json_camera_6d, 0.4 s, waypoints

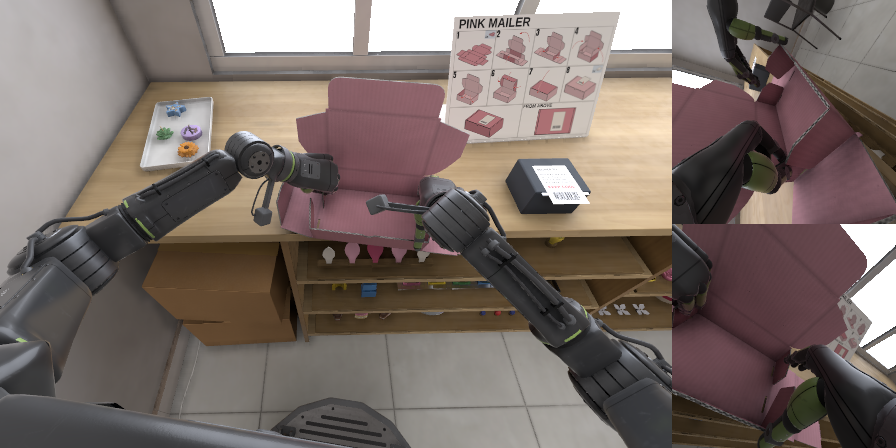R 168 -15 626, 4 43 90, 21 -88 41, 96, tips 14 -16 122, 21 104 125, 4 106 125, -13 107 122, -28 105 102. L -27 -73 713, 7 14 99, -100 0 7, 0, tips 12 -40 123, 17 -51 125, 6 -45 63, -10 -43 56, -22 -42 51. Base. Head 8 53. Camera 1370, 0 -60 -80
{"right": {"position": [0.168, -0.015, 0.626], "rotation": [-0.976, -0.176, 0.131, 0.215, -0.884, 0.415], "gripper": 0.096, "thumb": [0.014, -0.016, 0.122], "index": [0.021, 0.104, 0.125], "middle": [0.004, 0.106, 0.125], "ring": [-0.013, 0.107, 0.122], "little": [-0.028, 0.105, 0.102]}, "left": {"position": [-0.027, -0.073, 0.713], "rotation": [-0.012, 0.990, -0.138, -0.998, -0.002, 0.071], "gripper": 0.000, "thumb": [0.012, -0.040, 0.123], "index": [0.017, -0.051, 0.125], "middle": [0.006, -0.045, 0.063], "ring": [-0.010, -0.043, 0.056], "little": [-0.022, -0.042, 0.051]}, "base": [0.000, 0.000, 0.000], "head": [0.141, 0.924]}

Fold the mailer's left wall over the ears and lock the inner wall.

{"right": {"position": [0.170, -0.025, 0.636], "rotation": [-0.976, -0.176, 0.130, 0.215, -0.886, 0.411], "gripper": 0.096, "thumb": [0.015, -0.010, 0.124], "index": [0.021, 0.105, 0.125], "middle": [0.004, 0.106, 0.125], "ring": [-0.013, 0.106, 0.122], "little": [-0.028, 0.104, 0.103]}, "left": {"position": [-0.028, -0.062, 0.725], "rotation": [-0.024, 0.987, -0.159, -0.998, -0.014, 0.063], "gripper": 0.000, "thumb": [0.019, -0.070, 0.108], "index": [0.023, -0.020, 0.107], "middle": [0.006, -0.045, 0.063], "ring": [-0.010, -0.044, 0.056], "little": [-0.021, -0.041, 0.051]}, "base": [0.000, 0.000, 0.000], "head": [0.143, 0.922]}
